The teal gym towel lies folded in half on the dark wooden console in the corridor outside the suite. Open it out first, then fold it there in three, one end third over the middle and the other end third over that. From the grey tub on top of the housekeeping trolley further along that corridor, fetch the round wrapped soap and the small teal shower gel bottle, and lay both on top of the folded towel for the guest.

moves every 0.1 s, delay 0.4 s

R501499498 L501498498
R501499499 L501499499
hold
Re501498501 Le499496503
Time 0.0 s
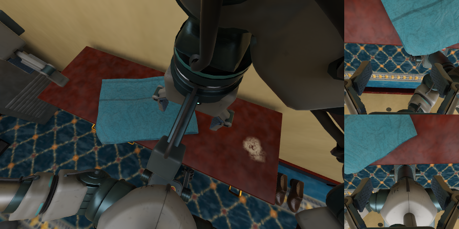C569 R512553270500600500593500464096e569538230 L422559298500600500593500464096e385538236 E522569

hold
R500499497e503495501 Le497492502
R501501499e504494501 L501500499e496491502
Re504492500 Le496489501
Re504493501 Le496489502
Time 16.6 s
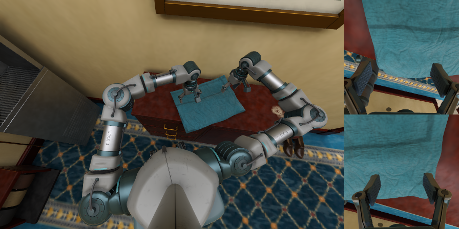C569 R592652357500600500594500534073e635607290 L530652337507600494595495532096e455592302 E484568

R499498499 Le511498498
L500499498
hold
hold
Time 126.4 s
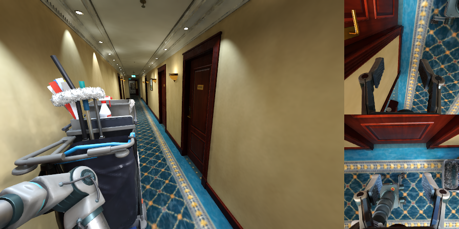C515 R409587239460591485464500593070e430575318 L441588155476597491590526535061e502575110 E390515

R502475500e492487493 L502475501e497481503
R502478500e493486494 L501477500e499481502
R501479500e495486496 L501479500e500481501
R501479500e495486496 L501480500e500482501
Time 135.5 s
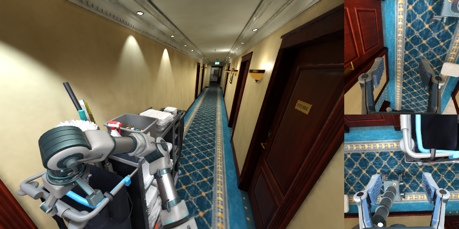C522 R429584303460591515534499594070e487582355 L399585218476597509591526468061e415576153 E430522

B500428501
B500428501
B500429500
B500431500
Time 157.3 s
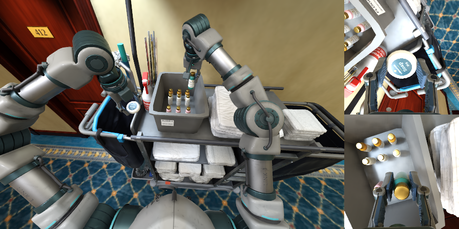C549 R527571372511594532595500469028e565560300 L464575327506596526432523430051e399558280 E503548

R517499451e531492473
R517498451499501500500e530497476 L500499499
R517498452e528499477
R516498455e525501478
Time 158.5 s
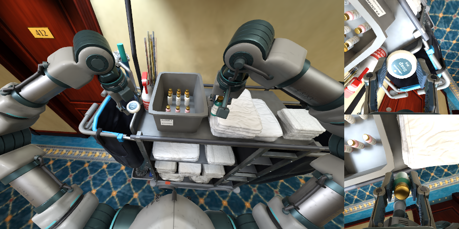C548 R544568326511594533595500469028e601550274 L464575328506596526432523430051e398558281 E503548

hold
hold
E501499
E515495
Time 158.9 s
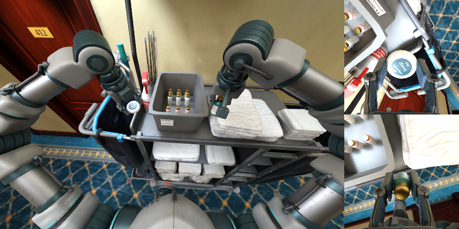C548 R544568325511594533595500469028e602550273 L464575328506596526432523430051e398558281 E503548

R500498498 E541487
E573476
E604465
E628457
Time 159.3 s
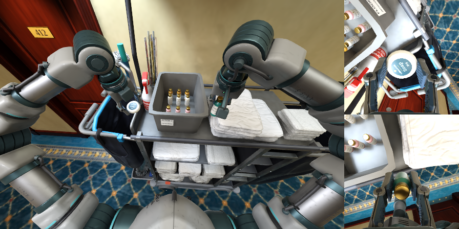C548 R544568325511594533595500469028e602550273 L464575328506596526432523430051e398558281 E503548

E643452
E648451
E641453
E624459
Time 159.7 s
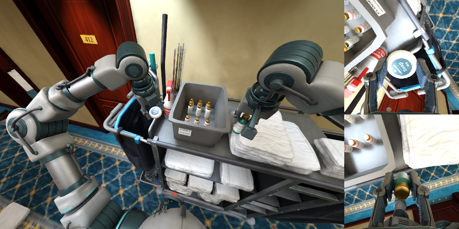C543 R567570311519594529584500445028e610552245 L491577334512596524416523450051e415560305 E518543

E598467
E564479
hold
hold
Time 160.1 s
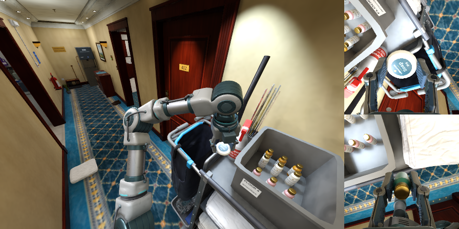C531 R603575255532594512535500406028e599556177 L556581319524596512403523509051e477564341 E554531

hold
hold
hold
hold
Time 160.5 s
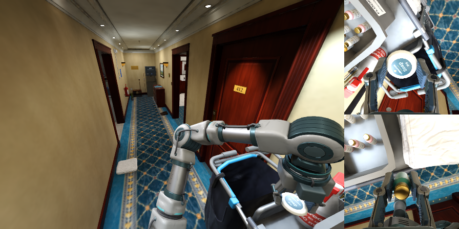C525 R607578219534594500501500400028e577559147 L584584295527596503412523542051e518567342 E574524

hold
B499504500
B497513500
B495525499
B493537498
B491548498
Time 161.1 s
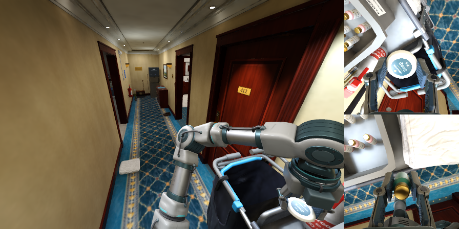C524 R607578218534594500500500400028e576559146 L585584294527596503413523543051e519567342 E575524

B489556498
B488560498
B488560498
B488558498
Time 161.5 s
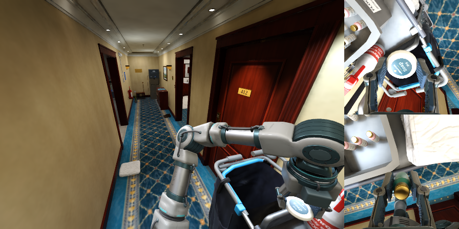C524 R606579220534594501500501400028e573559154 L584584296526596504413522543051e516568349 E575524

B489554498
B490547499
B492538499
B494529499
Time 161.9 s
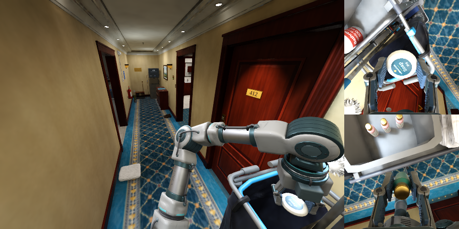C524 R606578221535594499500499400028e575558150 L584584297527596502413523543051e518569345 E575524

B496518499
B499507500
B500504500
B500509500
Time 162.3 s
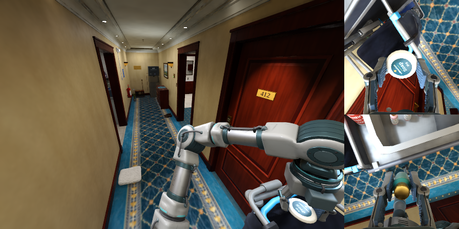C525 R608577216535594499500499400028e577559141 L586584292527596502413523543051e522567337 E575524

B500517500
B500523500
B500529500
B500535500
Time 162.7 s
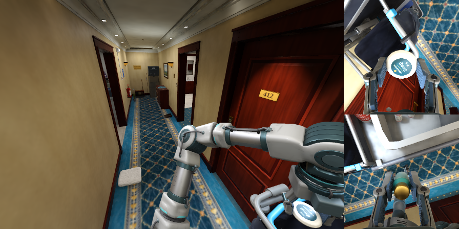C525 R608577214535594499500500400028e577560141 L586584291527596502413523543051e522566337 E575524

B499540500
L497500507499500500500 B499543500
B500546500
B500550501
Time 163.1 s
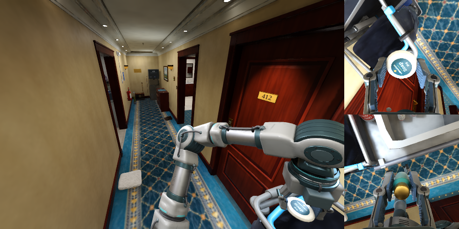C524 R607578219534594501500501400028e574559152 L584584296526596504413522543051e518568348 E575524

B499554501
B499559500
B500563500
B500566500
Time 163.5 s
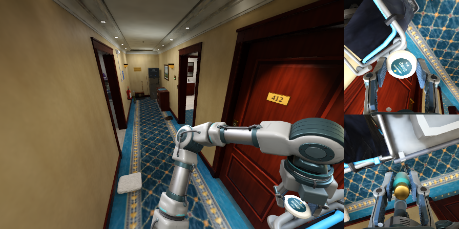C524 R607578219535594499500499400028e576559149 L585584296527596502413523543051e519568344 E575524

B499568500
B499570501
B499571501
B499572500
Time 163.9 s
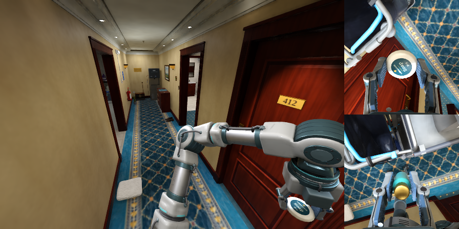C524 R607578219534594500500500400028e575559149 L585584295526596503413523543051e519568345 E575524

B499572500
B500572500
L499498499 B500571500
B499570501
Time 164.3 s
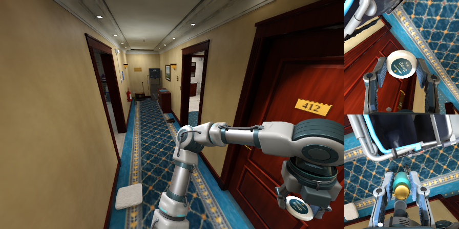C524 R607578219534594500500500400028e575559148 L585584295526596502413523543051e519568344 E575524

B499568501
B500566500
B500564500
B499561500
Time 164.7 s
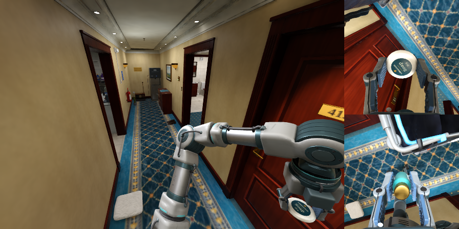C524 R607578218535594500500500400028e576559146 L585584294527596502413523543051e520567342 E575524

B499557500
B499553501
B500549501
B500545500
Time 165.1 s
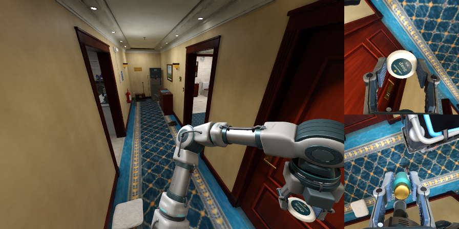C525 R607578218535594500500500400028e576559146 L585584294527596502413523543051e520567341 E575524

B500540500
B499534500
B500529500
B500523500
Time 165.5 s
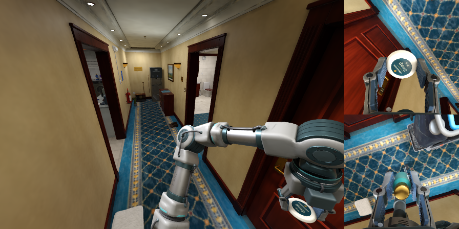C525 R608578217535594499500499400028e576559144 L585584293527596502413523543051e520567340 E575524

B500517500
B500512500
B500506500
B501503500
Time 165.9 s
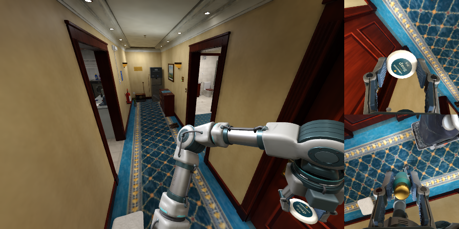C525 R608578216535594499500499400028e576560143 L585584293527596502413523543051e521567339 E575524

B506507500
B512514500
B518521500
B524528501
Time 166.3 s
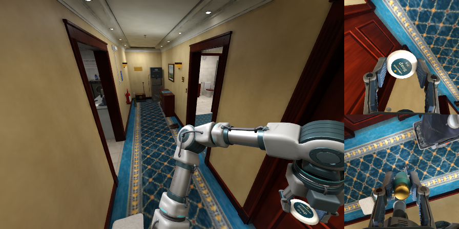C525 R608578216535594499500499400028e576560143 L586584292527596502413523543051e521567339 E575524

B529534501
B533538500
B537542500
B540545501
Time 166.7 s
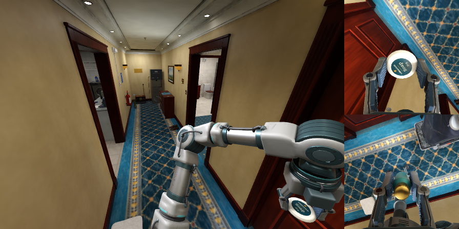C524 R608578219535594501500501400028e576560151 L585584295527596503413523543051e520568347 E575524

B543547501
B544549501
B545550501
B545550501
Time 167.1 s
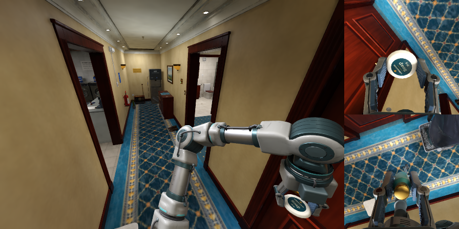C524 R607578220535594500500500400028e575559151 L585584297526596502413523543051e518569346 E575524

B544550501
B542549501
B539545500
B536541500
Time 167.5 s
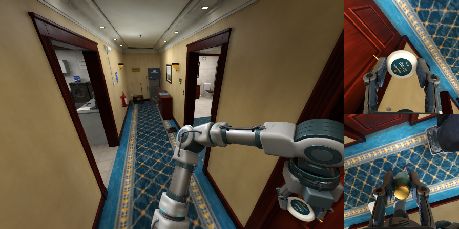C524 R607578218534594500500500400028e576559147 L585584294526596502413523543051e519567343 E575524

B532537501
B528532501
B523526500
B517519500
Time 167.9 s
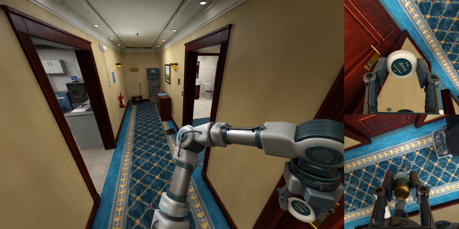C525 R607578217534594499500499400028e575559145 L585584294526596502413523543051e519567341 E575524

R498499492501500500500 B511512500
B506506500
B501503500
B499504500
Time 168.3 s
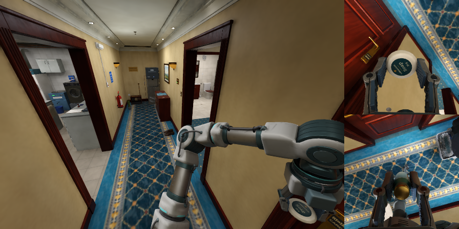C525 R607578216534594499500499400028e575559142 L585584293526596502413523543051e520567338 E575524

B499509500
B500514500
B500518500
B500522500
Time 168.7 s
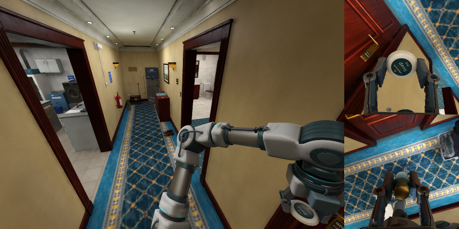C525 R607578215534594500500500400028e575560142 L585584292526596502413523543051e520566338 E575524

B500526500
B499529500
B499532500
B500535499
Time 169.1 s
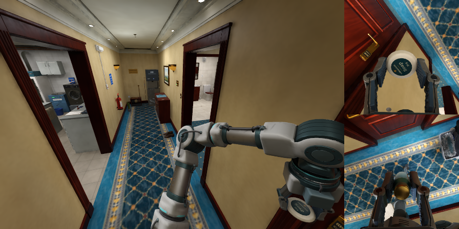C524 R607578218534594501500501400028e575560150 L585584295526596503413523543051e519568346 E575524

B500539499
B499543500
B499546500
B499550500
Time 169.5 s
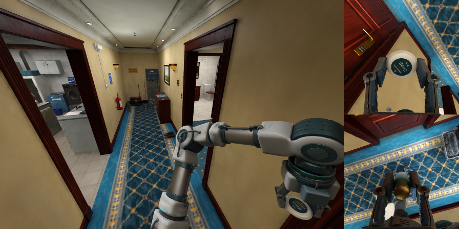C524 R607578219534594500500500400028e575559150 L585584295527596502413523543051e519568346 E575524

B499554500
B499556499
B499558499
B499561500
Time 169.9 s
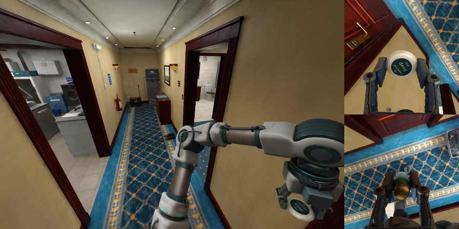C524 R607578219534594500500500400028e574559152 L585584295526596503413523543051e518568347 E575524

B499563500
B499565499
B499567499
B499568499
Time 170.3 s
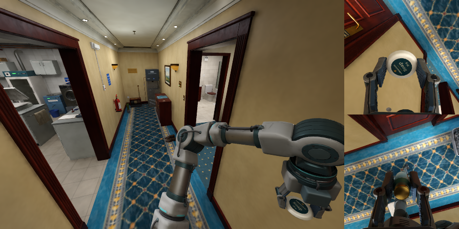C524 R607578219534594500500500400028e575559148 L585584295526596502413523543051e519568344 E575524

B499570500
B499572500
R498498502 B499573499
B499573499
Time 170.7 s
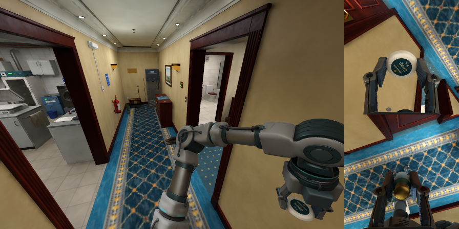C524 R607578218534594500500500400028e574559151 L585584295526596503413523543051e518568347 E575524

B499573500
B498574500
B498574499
B499574499
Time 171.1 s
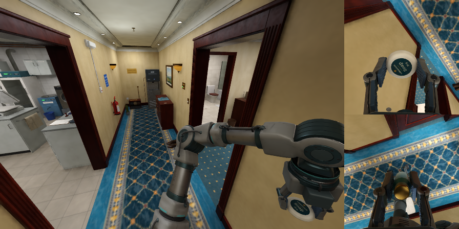C524 R607578218534594500500500400028e575559148 L585584295526596503413523543051e519568343 E575524

B499574500
B499573500
B499572499
B499571499
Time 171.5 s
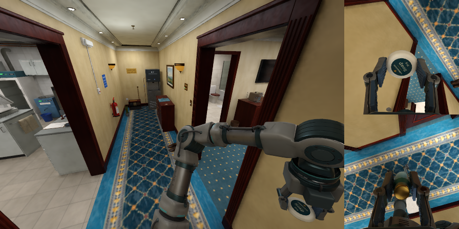C524 R607578218534594500500500400028e576559147 L585584294526596502413523543051e519567342 E575524

B499570499
B499568500
B499566500
B499565499
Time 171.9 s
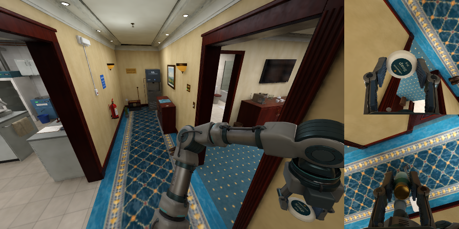C524 R607578218534594500500500400028e576559146 L585584294526596502413523543051e520567342 E575524

B499563499
B499560500
B499557500
B499555499
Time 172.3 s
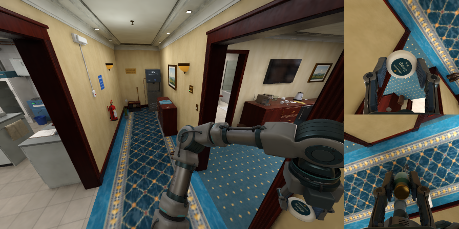C525 R607578218534594500500500400028e576559146 L585584294527596502413523543051e520567342 E575524

B499552499
B499549500
B499545500
B499542500
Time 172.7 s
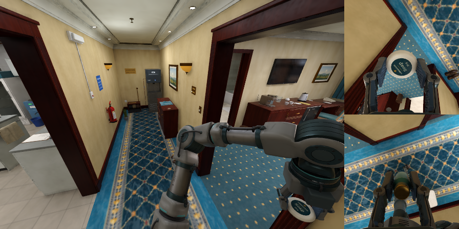C525 R607578217534594500500500400028e576559145 L585584294527596502413523543051e520567341 E575524

B500539500
B500536500
B499532499
B499528499
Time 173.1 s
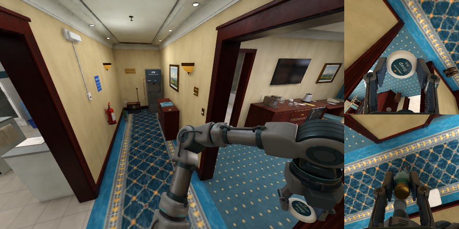C525 R607578217534594500500500400028e576560145 L585584293527596502413523543051e520567341 E575524

B500524500
B500520500
B500515500
B500511500
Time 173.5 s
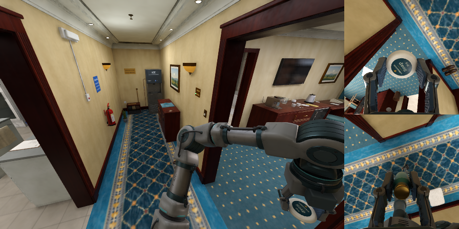C525 R608578217534594500500500400028e576560144 L585584293527596502413523543051e520567340 E575524

B500508500
hold
B500502500
B500504500
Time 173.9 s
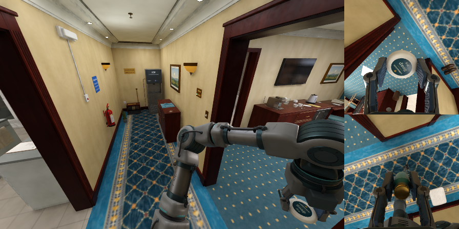C525 R608578217534594500500500400028e576560143 L585584293527596502413523543051e521567340 E575524

B499509500
B499513500
B500517499
B500521499
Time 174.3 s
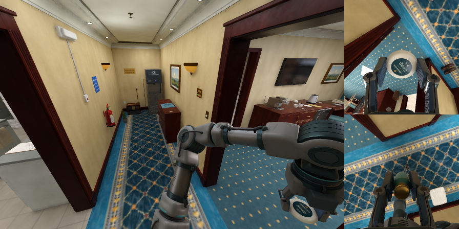C525 R608578217534594500500500400028e576560144 L585584293526596502413523543051e520567340 E575524

B500525500
B500529500
B499532499
B499535499
